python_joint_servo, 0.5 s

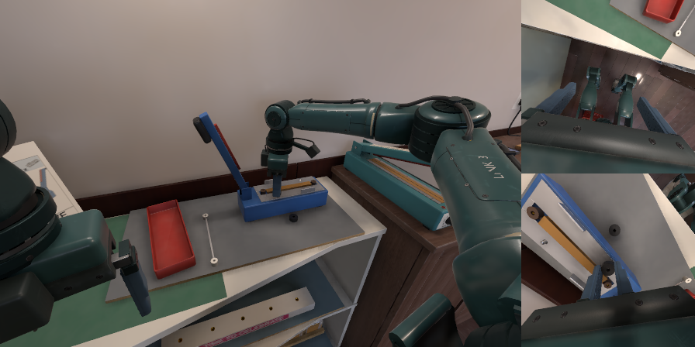R joints 108 49 -113 79 103 -83 154, 538 -338 97, 2 0 -100, -79 61 -1, 23. L joints 108 28 -79 122 114 -97 98, 296 60 203, 0 0 -100, 0 -100 0, 110. Torso joints 258. Base. Camera 108 -44 451, 75 -42 -51, -49 -87 0
right.servo_j([1.885, 0.863, -1.968, 1.371, 1.798, -1.445, 2.685])
right.gripper.move(0.023)
left.servo_j([1.886, 0.487, -1.379, 2.138, 1.991, -1.696, 1.706])
left.gripper.move(0.110)
torso.move(0.258)
base.move(0.000, 0.000, 0.000)

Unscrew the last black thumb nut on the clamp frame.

right.servo_j([1.875, 0.867, -1.948, 1.373, 1.786, -1.454, 1.920])
right.gripper.move(0.018)
left.servo_j([1.887, 0.486, -1.378, 2.137, 1.993, -1.698, 1.705])
torso.move(0.257)
